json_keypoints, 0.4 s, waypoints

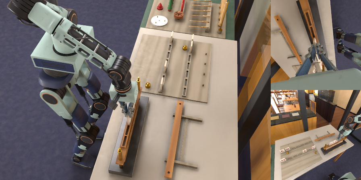R 392 -284 172, 8 6 -99, -100 -1 -8, 7. Base. Camera 565 -934 1145, -14 62 -77, 98 22 0
{"arm": {"points": [382.3, -292.0, 291.4, 405.2, -284.2, 173.1, 378.4, -284.5, 171.0]}, "base": [0.0, 0.0, 0.000]}

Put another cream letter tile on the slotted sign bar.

{"arm": {"points": [397.7, -281.0, 285.6, 407.4, -280.5, 165.6, 387.4, -280.6, 165.6]}, "base": [-0.1, 0.0, 0.000]}
